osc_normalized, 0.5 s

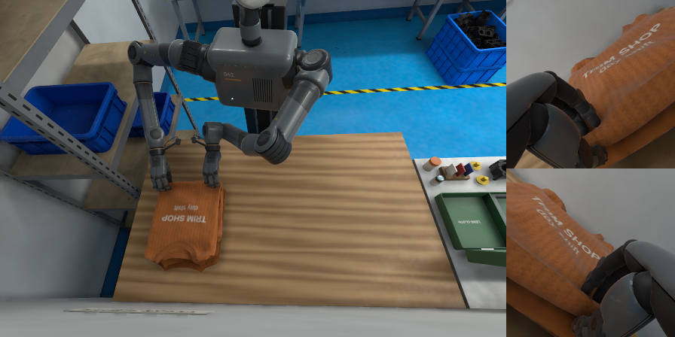R 426 -332 67, 32 10 -94, 91 26 34, 27, tips 17 24 124, 25 67 125, 6 68 125, -14 68 121. L 377 -143 66, 32 7 -94, -93 -17 -33, 23, tips 16 -27 124, 25 -66 125, 6 -66 125, -14 -65 121. Base. Camera 746 193 957, -45 -17 -87, -21 97 -8

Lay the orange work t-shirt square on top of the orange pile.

[-0.077, -0.023, 0.032, -0.024, 0.058, 0.000, 0.29, -0.002, -0.019, 0.001, 0.003, 0.019, 0.000, 0.000, 0.016, 0.000, -0.001, 0.008, 0.000, -0.078, -0.013, 0.034, -0.014, 0.051, 0.000, 0.33, 0.002, 0.014, -0.001, 0.003, -0.016, 0.000, 0.000, -0.010, 0.000, 0.003, -0.015, 0.000, 0.000, 0.000, 0.000]
